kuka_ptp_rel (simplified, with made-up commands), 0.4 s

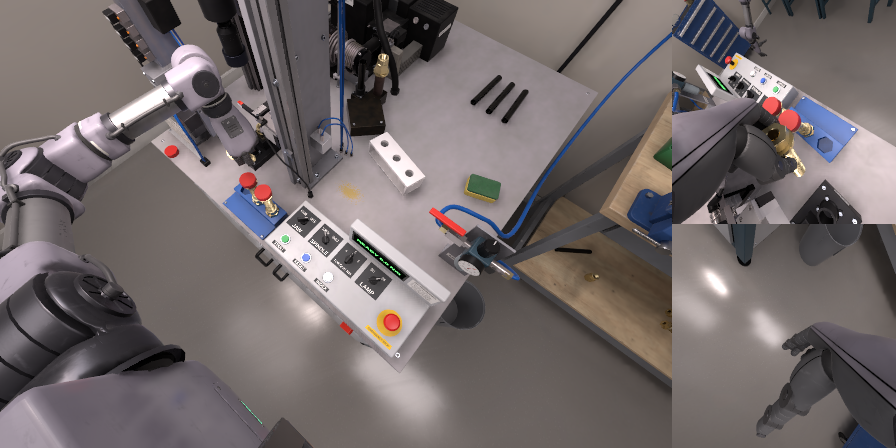R joints -29 11 63 0 -40 0, 7 -414 589, -67 -19 -72, 73 -5 -68, 96, tips 15 -12 123, 26 106 124, 5 106 125, -16 106 122, -40 102 103. L joints 1 69 106 90 -94 -92, 381 508 1035, 16 26 -95, 28 91 30, 15, tips 15 -31 124, 22 -62 125, 5 -61 125, -12 -42 56, -28 -40 51. Torso joints 547. Base. Head 40 68. Camera 204 36 1635, 29 24 -93, 64 -77 0

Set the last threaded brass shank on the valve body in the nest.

L: PTP_REL {A1 1.21, A2 2.91, A3 -22.73, A4 15.59, A5 8.77, A6 -5.51}
L: GRIP(0.3)
